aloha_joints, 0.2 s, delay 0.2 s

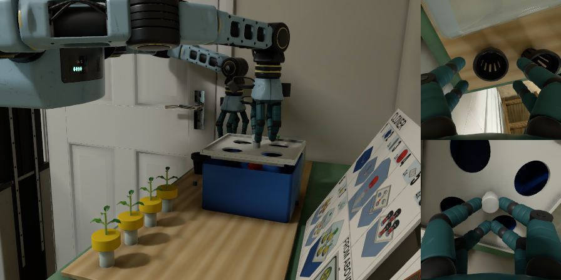R joints 95 -4 -97 52 -82 86 133, 539 50 1034, 0 0 -100, -22 98 0, 17, tips 19 -17 130, 19 16 131, -19 5 130, -19 -5 130. L joints 95 80 -109 105 -93 76 -89, 427 402 954, 0 0 -100, -42 -91 0, 66, tips 19 41 131, 19 -41 131, -19 -41 131, -19 41 131. Torso joints 763. Base. Camera 554 -832 1219, -16 96 -22, 99 17 3
[1.656, 1.397, -1.895, 1.838, -1.623, 1.332, -1.559, 0.59, 0.019, 0.041, 0.131, 0.019, -0.041, 0.131, -0.019, -0.041, 0.131, -0.019, 0.041, 0.131, 1.652, -0.076, -1.701, 0.906, -1.425, 1.507, 2.320, 0.15, 0.019, -0.017, 0.130, 0.019, 0.016, 0.131, -0.019, 0.005, 0.130, -0.019, -0.005, 0.130, 0.763, 0.000, 0.000, 0.000]

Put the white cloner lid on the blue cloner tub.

[1.656, 1.397, -1.895, 1.838, -1.623, 1.332, -1.559, 0.59, 0.019, 0.041, 0.131, 0.019, -0.041, 0.132, -0.019, -0.041, 0.131, -0.019, 0.041, 0.131, 1.634, -0.073, -1.711, 0.914, -1.434, 1.489, 2.324, 0.02, 0.019, -0.003, 0.124, 0.019, -0.007, 0.120, -0.019, -0.013, 0.119, -0.019, 0.013, 0.119, 0.763, 0.000, 0.000, 0.000]
